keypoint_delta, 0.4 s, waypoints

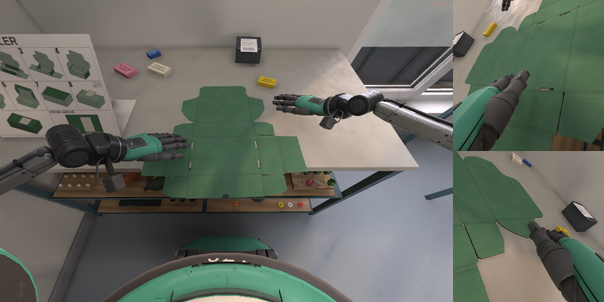R 236 461 411, -11 99 12, -61 -16 78, 28, tips 55 104 74, 27 141 101, 5 153 102, -18 145 98, -39 121 88. L -199 448 230, -4 100 0, -72 -3 -69, 30, tips 56 -104 74, 26 -144 97, 5 -153 102, -18 -145 97, -39 -120 88. Base. Head 0 50. Camera 1267, 0 85 53, 100 0 0

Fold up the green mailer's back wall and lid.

R539528539470498523454483501t500500500i500503496m499500500r500499500l499502497 L524516451507503516528497483t500500500m500500500r500500500l499497497 B500500500
